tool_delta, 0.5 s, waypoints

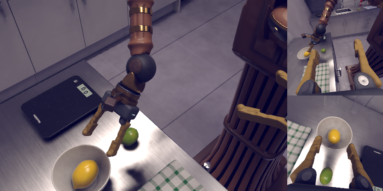R -114 644 405, -50 68 -54, -74 -1 67, 74. L 225 436 375, -57 32 76, 77 -13 63, 100. Camera 764, -1 76 65, 100 1 0

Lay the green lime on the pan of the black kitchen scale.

R395501424496516505516 L500500500500500500500
